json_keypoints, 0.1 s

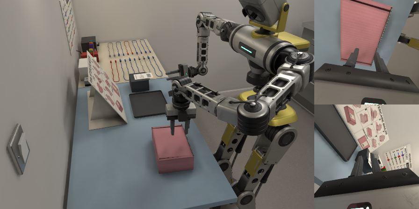R 293 -469 102, 99 -10 -8, 5 -24 97, 23. L 432 89 132, 3 -1 -100, -99 16 -3, 45. Base. Camera 744 890 789, -23 -82 -52, -96 29 -3
{"right": {"points": [173.5, -457.2, 111.9, 291.4, -464.0, 81.6, 293.7, -474.2, 123.3]}, "left": {"points": [428.3, 90.2, 252.4, 400.1, 94.6, 131.4, 464.6, 84.4, 133.6]}, "base": [0.0, 0.0, 0.000]}

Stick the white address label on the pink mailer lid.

{"right": {"points": [171.6, -503.0, 107.9, 289.1, -510.8, 76.2, 292.4, -515.4, 118.9]}, "left": {"points": [462.7, 84.4, 272.5, 440.8, 88.1, 151.9, 490.5, 80.2, 153.1]}, "base": [0.1, -0.1, 0.000]}
